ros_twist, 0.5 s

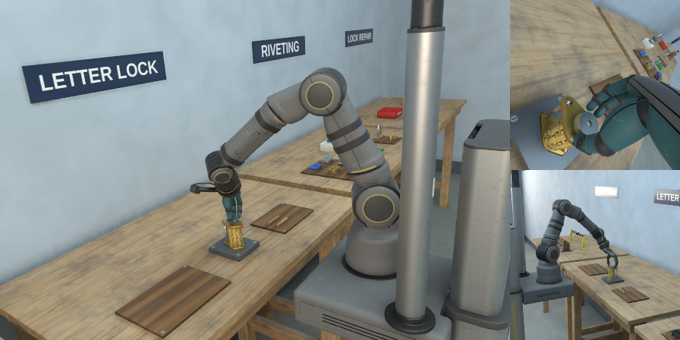R 462 6 101, 0 0 -100, 35 -94 0, 33, tips 13 17 104, 20 62 105, 5 63 105. Base. Camera -214 835 595, 55 -77 -32, -83 -56 -7

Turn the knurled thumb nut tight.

twist: {linear: {x: -0.002, y: 0.000, z: 0.000}, angular: {x: 0.00, y: 0.00, z: 0.37}}
gripper: {position: 0.035}
thumb: {thumb_x: 0.000, thumb_y: -0.005, thumb_z: 0.000}
index: {index_x: 0.001, index_y: 0.002, index_z: 0.000}
middle: {middle_x: 0.000, middle_y: -0.002, middle_z: 0.001}
cmd_vel: {linear: {x: 0.000, y: 0.000}, angular: {z: 0.000}}
